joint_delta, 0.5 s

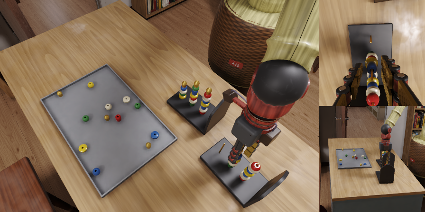R joints -12 22 35 83 7 38 -63, 622 152 112, 2 8 -100, -94 34 1, 35. Torso joints 293. Base. Camera 920 93 668, -46 -31 -83, -55 84 0

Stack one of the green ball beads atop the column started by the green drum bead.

R508450468510492571504500 B500500500
